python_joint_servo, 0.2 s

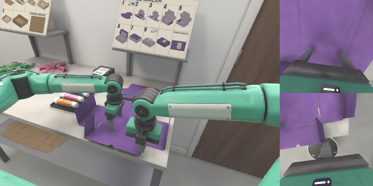R joints 117 38 -117 129 101 -70 84, 423 -140 68, 0 0 -100, 0 -100 0, 0. L joints 81 22 -84 97 82 -93 -16, 566 29 15, 0 -1 -100, -100 0 0, 90. Torso joints 481. Base. Camera 108 -194 521, 81 20 -55, 28 -96 7
right.servo_j([2.040, 0.669, -2.038, 2.249, 1.765, -1.228, 1.464])
right.gripper.move(0.000)
left.servo_j([1.416, 0.383, -1.468, 1.689, 1.433, -1.623, -0.281])
left.gripper.move(0.090)
torso.move(0.481)
base.move(0.000, 0.000, 0.000)

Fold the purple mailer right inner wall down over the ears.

right.servo_j([2.053, 0.668, -2.013, 2.182, 1.808, -1.262, 1.400])
left.servo_j([1.403, 0.384, -1.479, 1.688, 1.419, -1.608, -0.283])
torso.move(0.480)
